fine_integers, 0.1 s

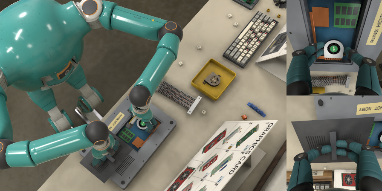R 557 -71 890, 1 0 -100, -20 98 0, 8, tips 0 -14 129, 12 11 130, -12 11 130. L 525 121 834, 0 1 -100, -98 -18 0, 52, tips 0 35 145, 12 -33 147, -12 -36 147. Base. Camera 947 -179 2123, -36 26 -90, 65 76 -3
55678,-7144,88971,-3077,31212,-61,823,0,-1397,12917,1152,1142,13003,-1151,1131,13041,52507,12117,83432,-24084,20062,57,5213,0,3478,14544,1152,-3275,14667,-1151,-3615,14662,0,0,0

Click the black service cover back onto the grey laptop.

55644,-7134,88982,-3075,31208,-60,0,0,420,11785,1152,-536,11906,-1152,-651,11846,52431,12423,85932,-24091,20052,47,6087,0,3927,14544,1151,-3775,14667,-1152,-3915,14662,0,3,1
